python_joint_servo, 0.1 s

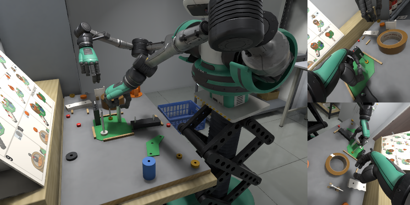R joints 76 52 -46 84 107 -96 -60, 521 -241 150, -1 0 -100, -2 100 0, 19, tips 15 30 124, 23 64 126, 6 64 126, -10 40 66, -22 39 60. L joints 130 25 -124 118 61 -39 88, 470 -49 83, 0 -16 -99, -90 43 -7, 7, tips 19 -31 107, 20 -60 108, 6 -45 62, -10 -42 56, -22 -42 51. Torso joints 211. Base. Camera 587 643 440, -33 -84 -43, -93 36 -1
right.servo_j([1.333, 0.910, -0.810, 1.465, 1.864, -1.673, -1.041])
right.gripper.move(0.019)
right.move_thumb(0.015, 0.030, 0.124)
right.move_index(0.023, 0.064, 0.126)
right.move_middle(0.006, 0.064, 0.126)
right.move_ring(-0.010, 0.040, 0.066)
right.move_little(-0.022, 0.039, 0.060)
left.servo_j([2.277, 0.443, -2.156, 2.057, 1.071, -0.686, 1.540])
left.gripper.move(0.007)
left.move_thumb(0.019, -0.031, 0.107)
left.move_index(0.020, -0.060, 0.108)
left.move_middle(0.006, -0.045, 0.062)
left.move_ring(-0.010, -0.042, 0.056)
left.move_little(-0.022, -0.042, 0.051)
torso.move(0.211)
base.move(0.000, 0.000, 0.000)

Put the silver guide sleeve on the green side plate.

right.servo_j([1.330, 0.910, -0.812, 1.465, 1.863, -1.671, -1.043])
right.gripper.move(0.018)
right.move_index(0.023, 0.063, 0.126)
right.move_ring(-0.010, 0.041, 0.066)
left.servo_j([2.327, 0.446, -2.152, 2.060, 1.148, -0.679, 1.498])
left.gripper.move(0.014)
left.move_thumb(0.018, -0.024, 0.107)
left.move_index(0.019, -0.067, 0.107)
left.move_middle(0.006, -0.044, 0.066)
left.move_ring(-0.010, -0.042, 0.059)
left.move_little(-0.022, -0.041, 0.054)
torso.move(0.212)
